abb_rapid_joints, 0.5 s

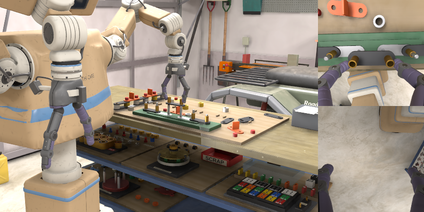R joints -14 142 26 124 -58 39 65, 309 -355 188, 0 0 -100, 0 100 0, 126, tips 0 -74 146, 0 74 147. L joints 25 124 -29 130 -69 22 -75, 193 513 110, 0 0 -100, 97 -25 0, 72, tips 0 45 146, 0 -43 147. Torso joints 467. Base. Camera 787 -984 469, -39 89 -24, 91 41 1
T_ROB_R: MoveAbsJ [-14.0,141.6,25.7,123.8,-58.2,39.5,65.0], vmax, fine, tool0;
T_ROB_R: g_MoveTo 126.1;
T_ROB_R: Set_thumb [0.0,-74.4,146.1];
T_ROB_R: Set_index [0.0,73.6,146.7];
T_ROB_L: MoveAbsJ [25.4,123.5,-28.7,129.8,-68.5,22.0,-75.4], vmax, fine, tool0;
T_ROB_L: g_MoveTo 72.0;
T_ROB_L: Set_thumb [0.0,45.5,145.9];
T_ROB_L: Set_index [0.0,-43.2,146.6];
Set_torso [467.3];
Set_base [0.0,0.0,0.0];

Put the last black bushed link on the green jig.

T_ROB_L: MoveAbsJ [24.5,122.6,-28.9,129.5,-68.5,21.9,-74.4], vmax, fine, tool0;
T_ROB_L: g_MoveTo 57.2;
T_ROB_L: Set_thumb [0.0,35.6,145.1];
T_ROB_L: Set_index [0.0,-28.7,145.4];
Set_base [-0.1,0.0,0.0];
